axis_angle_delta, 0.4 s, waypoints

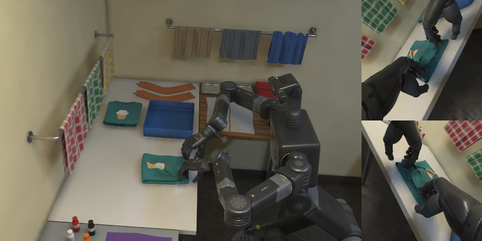R 480 -82 35, 20 0 -98, 83 53 17, 31, tips 15 24 124, 21 69 126, 4 70 125, -13 70 122, -28 72 109. L 481 68 36, 20 0 -98, -83 52 -17, 30, tips 15 -24 124, 21 -69 125, 4 -69 125, -12 -70 122, -27 -72 110. Base. Camera 507 1428 1246, 2 -83 -55, -100 -5 4

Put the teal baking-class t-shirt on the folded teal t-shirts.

right position: -2.8 -0.2 1.1; rotation: 0.00 1.00 0.00 9.3; gripper: 3.1; thumb: 0.0 -0.1 0.0; index: 0.0 0.0 0.0; middle: 0.0 0.0 0.0; ring: 0.0 0.0 0.0; little: 0.0 0.0 0.0
left position: -2.7 0.3 1.0; rotation: 0.02 0.99 -0.14 9.5; gripper: 3.0; thumb: 0.0 0.0 0.0; index: 0.0 0.0 0.0; middle: 0.0 0.0 0.0; ring: 0.0 0.1 0.0; little: 0.0 0.0 0.0
base: 0.0 0.0 0.0
